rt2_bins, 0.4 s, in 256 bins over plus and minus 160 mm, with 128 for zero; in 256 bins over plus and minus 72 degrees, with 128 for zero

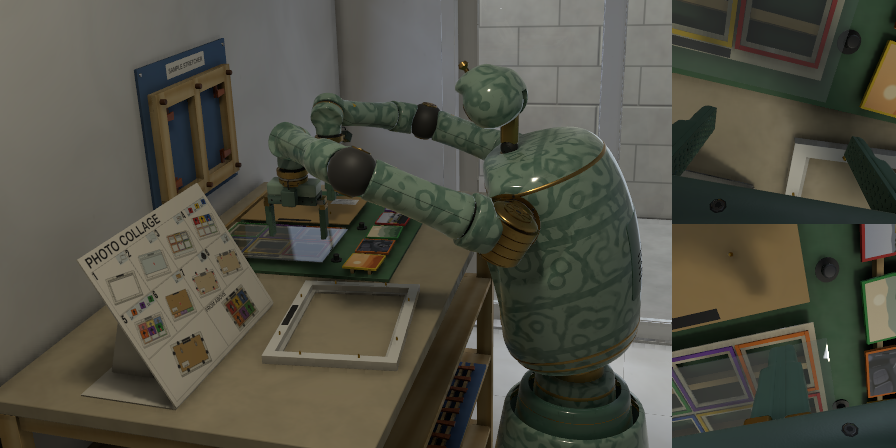R 607 -146 112, 0 5 -100, -100 -3 0, 0. L 601 110 112, 1 -6 -100, -100 -2 -1, 110. Base. Camera -76 1790 791, 31 -89 -35, -95 -31 -6

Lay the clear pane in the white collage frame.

0 171 126 115 128 128 127 254 172 128 116 128 129 128 0 128 128 128
